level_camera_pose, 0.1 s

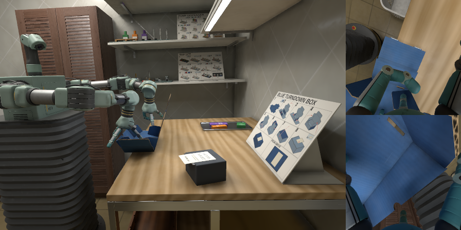R -278 346 1006, -24 97 -3, -96 -24 -14, 142, tips 0 -109 127, 96 55 129, -96 55 129. L -162 305 1258, -9 96 25, 66 -13 74, 142, tips 0 112 126, -17 11 95, -93 -54 131. Base. Camera 1218, -1 20 98, 100 4 0
R430587501476597497404476486142t500500500i500500500m500500500 L460576564491596525566487574142t500500500i500500500m500500500 B500500500

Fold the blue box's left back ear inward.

R429589501468594495407467486142t500501501 L458578554487597522553488584142m499498498
